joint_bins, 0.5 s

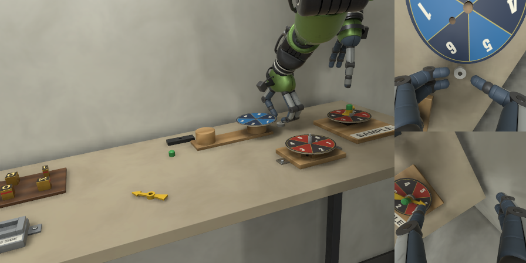R joints -1 28 64 17 -116 27, 622 -187 123, 22 0 -98, 89 -40 20, 126, tips 0 -75 146, 12 74 147, -12 74 147. L joints -25 24 51 -34 -45 -125, 612 21 17, 1 0 -100, 98 21 1, 34, tips 0 26 130, 12 -25 130, -12 -25 130. Torso joints 805. Camera -224 502 352, 90 -25 -35, -30 -95 -9

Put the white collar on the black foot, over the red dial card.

128 128 128 128 128 128 255 128 128 128 128 128 128 128 128 128 128 135 107 119 140 141 71 128 128 128 128 128 128 128 128 128 128
